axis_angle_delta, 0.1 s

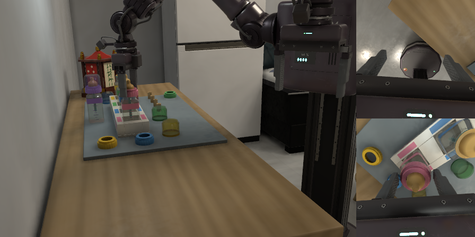R 462 -468 148, 1 0 -100, -93 -37 -1, 66. L 501 104 230, 0 0 -100, 0 -100 0, 110. Base. Camera 1180 332 384, -73 -61 -30, -63 77 -3

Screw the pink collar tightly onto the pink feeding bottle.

right position: 0.0 0.0 0.0; rotation: 0.29 0.90 0.32 0.3; gripper: 5.1
left rotation: -0.91 0.41 0.10 0.1
base: 0.0 0.0 0.0
